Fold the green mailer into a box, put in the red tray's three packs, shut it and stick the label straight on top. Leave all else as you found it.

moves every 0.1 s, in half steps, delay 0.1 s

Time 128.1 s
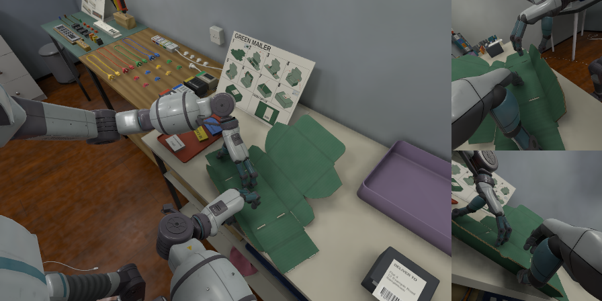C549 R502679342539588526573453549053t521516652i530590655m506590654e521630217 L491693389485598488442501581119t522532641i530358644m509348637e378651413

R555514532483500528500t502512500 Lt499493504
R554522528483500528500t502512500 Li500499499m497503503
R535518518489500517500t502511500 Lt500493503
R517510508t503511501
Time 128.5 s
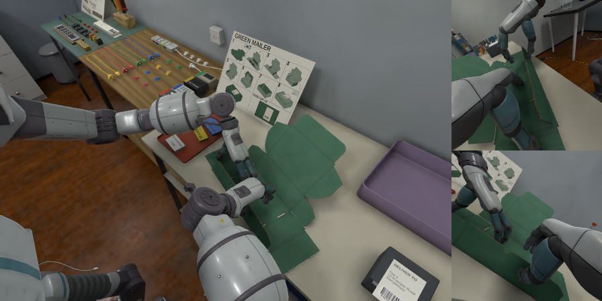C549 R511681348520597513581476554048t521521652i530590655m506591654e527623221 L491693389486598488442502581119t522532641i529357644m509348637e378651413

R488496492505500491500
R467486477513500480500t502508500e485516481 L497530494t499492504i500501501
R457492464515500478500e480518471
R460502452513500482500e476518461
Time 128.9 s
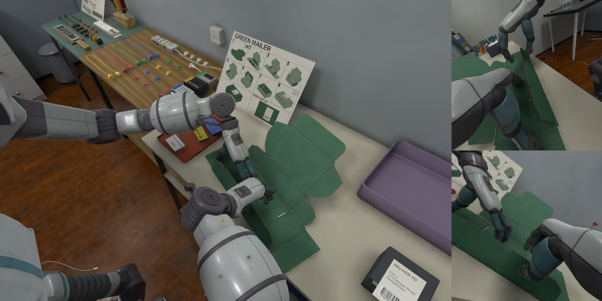C549 R509679346524596516579471553041t523529653i530590655m506591654e526624220 L491693389485598488442501581119t523532641i529357643m508348637e378651413

R472514445508500488500t500502500e477510451
R485522443504500493500t499500500e478500447
R494518462t498497500e487496464
R499510486t498495500e495498487
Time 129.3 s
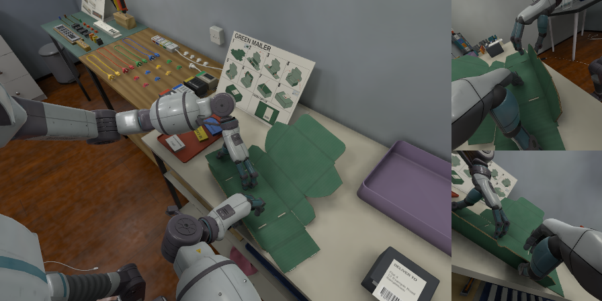C549 R502681335533592523576460551038t523531653i530590655m506591654e521626210 L491693389485598488442501581119t522532641i529357644m508348637e378652413

hold
Rt499497500
R503504500500500500500
hold
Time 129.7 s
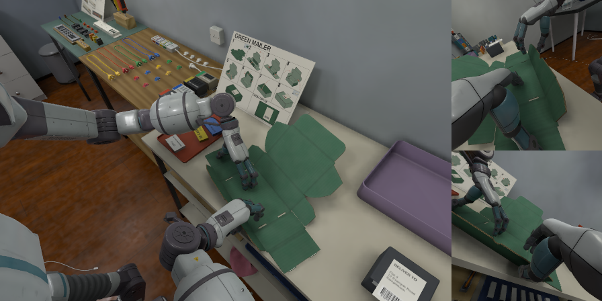C549 R502681333534591523576459551043t522527653i530590655m506591654e521626208 L491693389485598488442501581119t523532641i529357644m508348637e378652413

Rt500498500i500503500
R503502503t500483502i500520499m500510500
Rt499459498i500543492m499531497
Rt500442485i500559480m500552488
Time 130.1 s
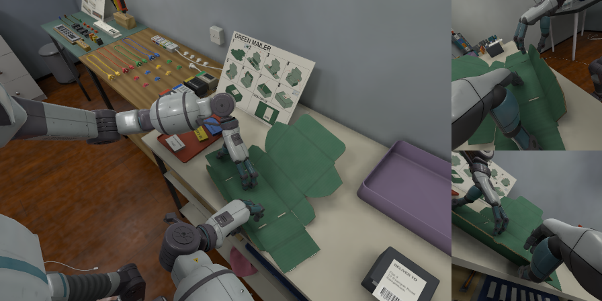C549 R502682333534591523576459551051t521523654i530595655m506592654e521626208 L491693389485598488442501581119t522532641i529357644m508348637e378652413

Rt498450480i500550477m500556479
Rt499469481m500537483
Rt501486488m500517490
Rt502494494m500508494
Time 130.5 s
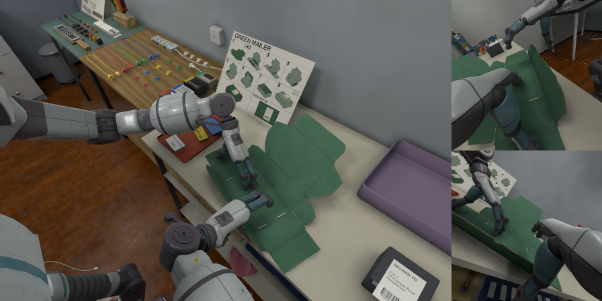C549 R502682333534591523576459551119t520462637i530657633m506653637e521626208 L491693389485598488442501581119t522532641i529357644m508348637e378652413

Rt501497495
Rt500498497
hold
hold
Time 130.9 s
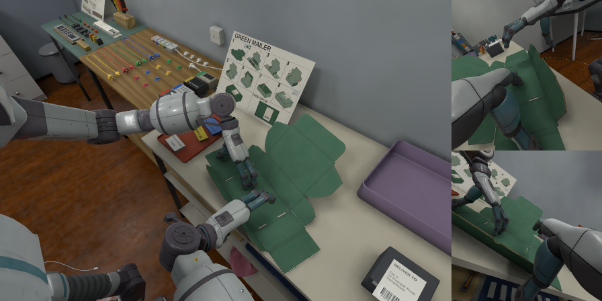C549 R502682333534591523576459551119t521456630i530659631m506661631e521626208 L491693389485598488442501581119t522532641i529357644m508348637e378652413

Re483516489
Re469528480
Re465532479
Re465530479
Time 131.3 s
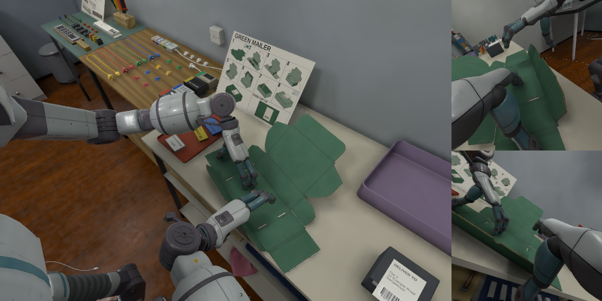C549 R502682333534591523576460551119t521456630i530660631m506661631e517629206 L491693389485598488442501581119t523532641i529357644m508348637e378652413

Re464530480
Re462530482
Re462530482
Re461528483
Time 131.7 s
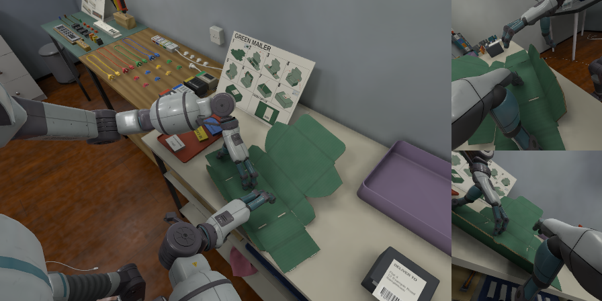C549 R502682333534591523576460551119t521456630i530660631m506661631e510636201 L491693389485598488442501581119t523532641i529357644m508348637e378652413

Re460528485
R504502501501502499500e461528486
Re473518491
hold
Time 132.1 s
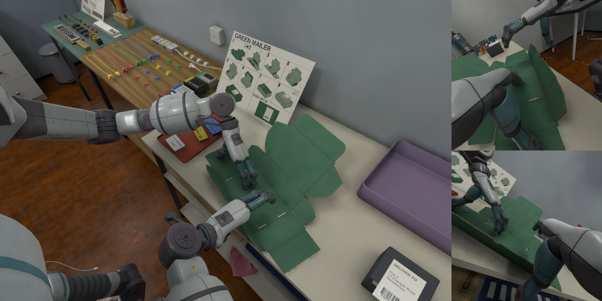C549 R502682333534591523576459551119t521456630i530660631m506661631e502642198 L491693389485598488442501581119t522532641i529357644m508348637e378652413

hold
hold
hold
R521498492506498505500t501502501i500499501m500498501
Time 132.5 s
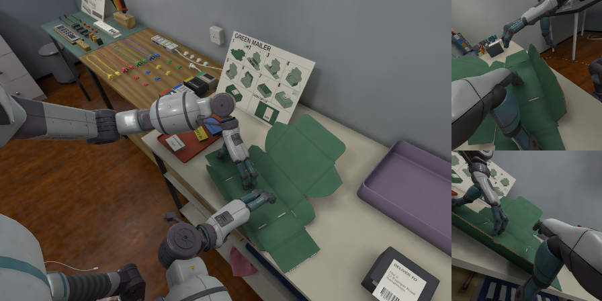C549 R502682333534591523576459551119t521456630i530660631m506661631e500642197 L491693389485598488442501581119t522532641i529357644m508348637e378651413

R539492484510498509500t501505504i500495505m500495505
R549492480513498509500t501505504m500495505
R549492480513498509500t500505505i500495505m500495505
R547492481513498509500t500504505i500496504m500496504
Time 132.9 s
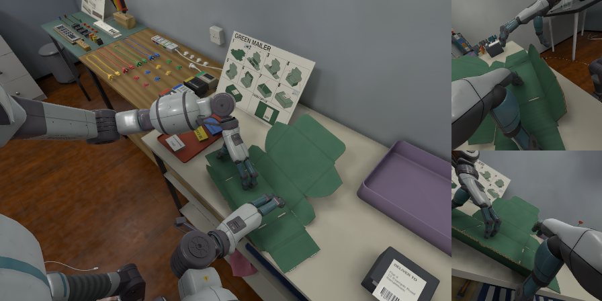C549 R509680330529591530577459549119t522460633i530655635m506656636e502635190 L491693389485598488442501581119t522532641i529357644m508348637e378651413

R547492481513498509500t500504503i500496502m500498501
R547494481514498508500t500500499i500498501m500499501e512444460
R547494484513498509500t500501501i500498501m500499500e513448466
R548498501506502511500t500506504i500495503m500497502e512474490
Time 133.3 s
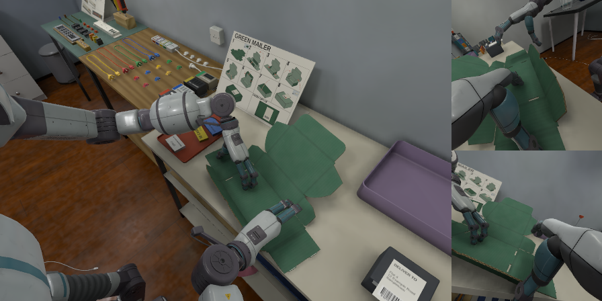C549 R519678326522589540579460546119t522463636i530651638m506653638e505624181 L491693389485598488442501581119t522532641i529357644m508348637e378651413

R549504515500506511500t500500501i500501500m500499501e515498514
R546508524498508511500t500501500i500501500e517506526
R549510523496510513500t500497499i500503499e517508529
R549510523496510513500e517510529
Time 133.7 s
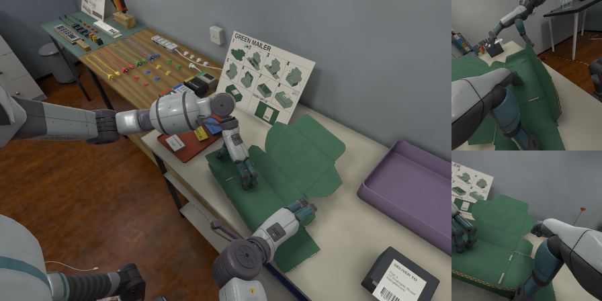C549 R528678329516591539585467542119t521463637i530651639m506652639e508621182 L491693389485598488442501581119t522532641i529357644m508348637e378652413

R546512524498510511500e515514531
R546510524499510510500t500501501e515512531
R545512522498510511500
R532518516495506520500t500501502
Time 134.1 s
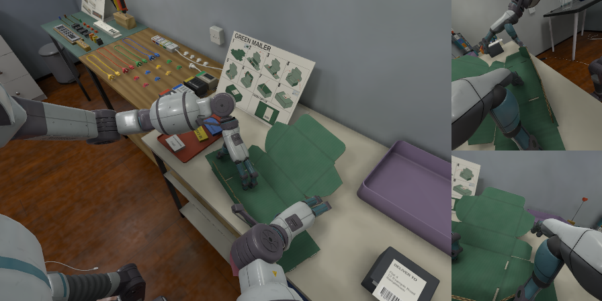C549 R537679333510593537590476536119t521462637i530652639m506652639e512622188 L491693389485598488442501581119t522532641i529357644m508348637e378652413

R517522508493500526500t501502502
R507526504493498529500
R506528503493498529500t501502501
R504528504491500530500t501502501
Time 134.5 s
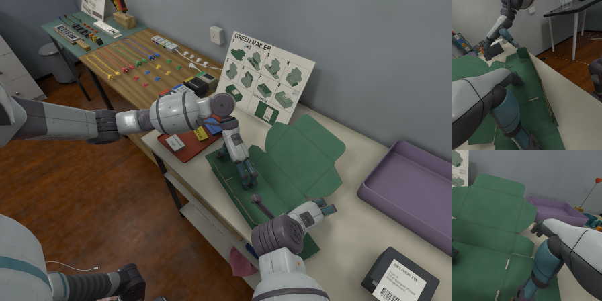C549 R539684334491594532593496536119t521462638i530652639m506652639e516621192 L491693389485598488442501581119t522532641i529357644m508348637e378652413

R502526504491498527500t500503502i500498502m500499502
R493514505496492513500t500506503i500494504m500495504
R482500502501490499500t500509505i500491507m500492507
R477488498505492488500t501512507i500489508m500489508
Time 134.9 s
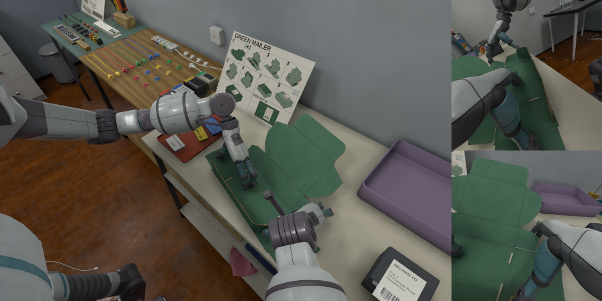C549 R538687335477593527591511540119t521466640i530648641m506649642e518620195 L491693389485598488442501581119t523532641i530357644m508348637e378652413

R476486494506494484500i500501500m500489508e491492478
R476492491505494488500m500488507
R479496494503494494500i501503497m500489506
R480496495m500489504
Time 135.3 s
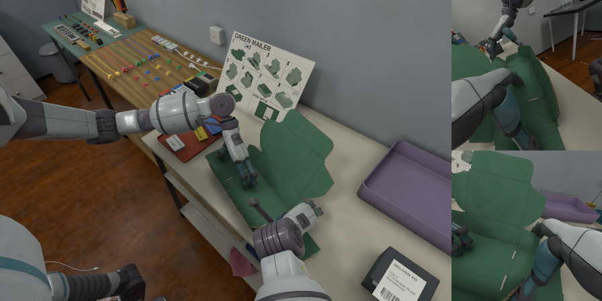C549 R533684333484594530590501544119t521476646i529648642m506636652e516618191 L491693389485598488442501581119t523532641i530357644m508348637e378651413

R480496495500496500500t500490494m500495501
R484498496t500507502i500490505m500499500
R489500500500498500500t501522506i500482508m500497500
R494500503500498500500t502536509i500477508m500491500
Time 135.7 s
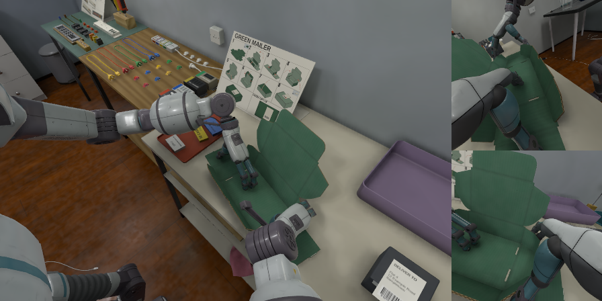C549 R529683332484594530589500546119t521475645i529645643m506630654e515617189 L491693389485598488442501581119t523532641i530357644m508348637e378651413

R497500506499496501500
R499500507t501520503i500485505m500491502
R500500508500498500500t501514502i500487505m500493502
R499500510500498500500t501512501i500487505m500493501
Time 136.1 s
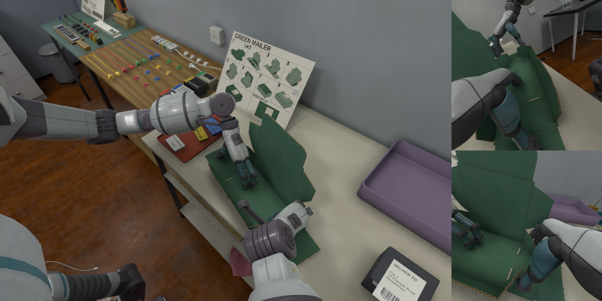C549 R527682332483594530588500548094t521508653i529626651m506619655e516617189 L491693389485598488442501581119t523532641i530357644m508348637e378651413

R498500509t502525499i501472504m500477497
R498502509t501511501i501482504m500496499
R498502511t501497501i501493502m500504500
R498502511500498500500t500482501i501508500m500514501
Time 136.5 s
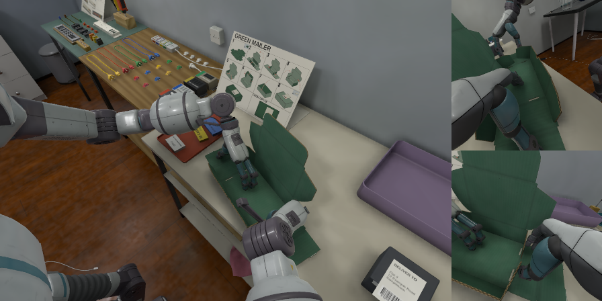C549 R526682334483594530587500549058t521526654i529604656m506605654e516618190 L491693389485598488442501581119t523532641i530357644m508348637e378651413

R496504513t500481500i501510499m500509500
R488504527t500485499i501509499m500505499
R479504543t501489499i500506499m500503499
R475506551t501492499i500504499m500503500e506532546
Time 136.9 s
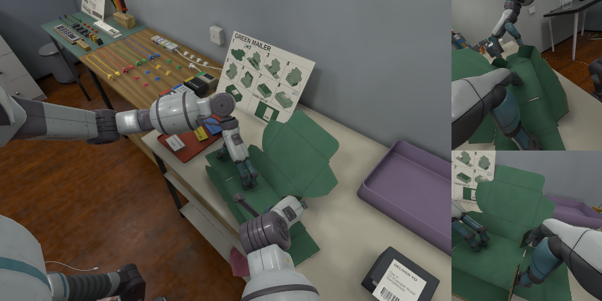C549 R524682338483594530587500549090t520506654i529615655m506618654e516620193 L491693389485598488442501581119t522532641i530357644m508348637e378651413

R475510551t502494500i500503500
R477518549t502496500
R478524545t502497500i501502500
R488516527t501497500i501502500m500501500
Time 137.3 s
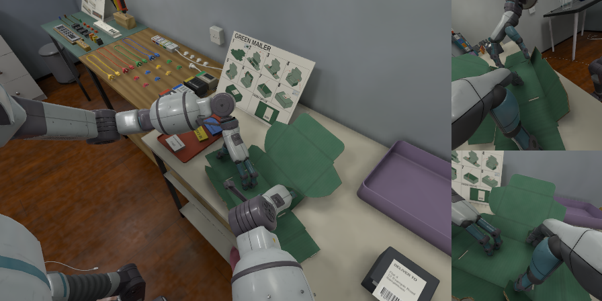C549 R518684348483594529587500549100t521499654i529619655m506620655e517628203 L491693389485598488442501581119t522532641i530357644m508348637e378651413

R498508509t501495500i501503500m500503500
R501504501t500495499i500504499
R502502504t500496499m500503500
R492500520t500497499i500503499
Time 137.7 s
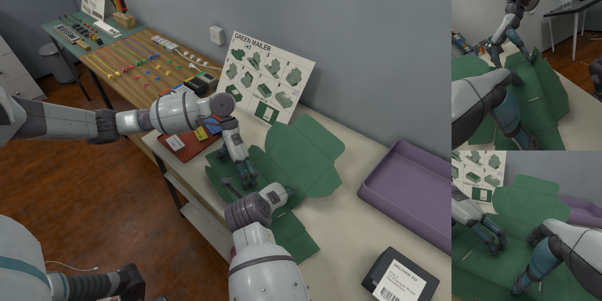C549 R517685351483594529587500549107t521494654i530622655m506623655e516631206 L491693389485598488442501581119t522532641i529357644m508348637e378651413

R483498536t500497499
R479498546e503522547
R479500543t500501500i500497501m500499500e505518545
R490508523501494499500t500506501i500493501m500495500
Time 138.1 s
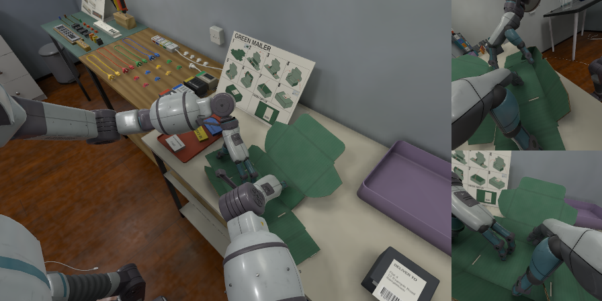C549 R513684358483594530587500549112t521491653i530624654m506624655e516635213 L491693389485598488442501581119t523532641i530357644m508348637e378651413

R503516503503490497500t500510500i500490500m500491500
R508522491503488497500t500506500i500497500m500501500
R507524493503488497500t500513501i500494501m500496500
R507524493503490497500t500501500i500499500m500498500
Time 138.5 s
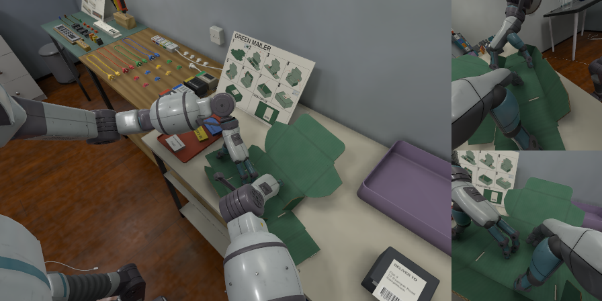C549 R512688359483594530583497556097t521500653i530616655m506619655e516635214 L491693389485598488442501581119t522532641i530357644m508348637e378651413

R507524493503490497500t500502500i500497500
R507524493503488497500t500499499i500499499m500495500
R505530491501488499500t499506500i500497500m500497500
Rt497519500i500489501m500492500
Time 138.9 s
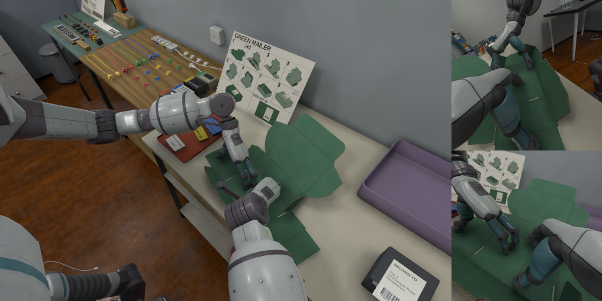C549 R513690357483594530578494562089t527504653i530613655m506616654e516633210 L491693389485598488442501581119t522532641i529357644m508348637e378651413

Rt495527499i500484500m500488500
Rt494519499i500490500m499489500
R506528500t493510499i500499499m499492500
Rt493497500i500507500m499496501 L498524496503500506500t500493504i500499500
